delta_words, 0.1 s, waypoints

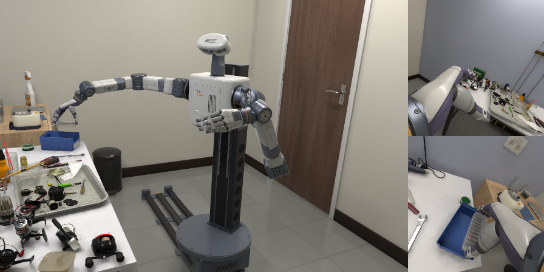R -753 520 1854, -5 98 -18, -100 -5 0, 96, tips 9 -10 122, 22 108 123, 3 105 122, -14 105 120, -30 108 100. L 16 325 1227, -89 41 18, 32 29 90, 96, tips 15 12 123, 21 -106 124, 4 -106 125, -13 -107 122, -28 -104 102. Base. Camera 671, 1 29 96, 100 -4 0

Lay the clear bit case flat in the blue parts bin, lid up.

R right 1 near 1 tipaway 0 close 8t497508501i500500500m501494501r501493501l500501499 L right 1 near 1 B500500500
